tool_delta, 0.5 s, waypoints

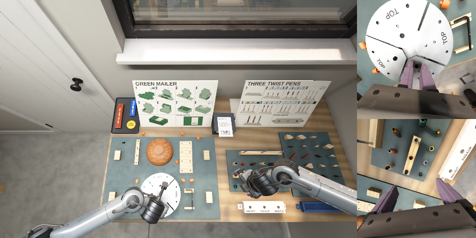R 299 824 3, 0 100 0, 51 0 -86, 94. L -91 869 -88, 0 100 -1, 84 -1 -55, 20. Base. Head 0 69. Camera 1813, 0 93 36, 100 0 0

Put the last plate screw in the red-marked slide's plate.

R500500500 L524431488500500500500
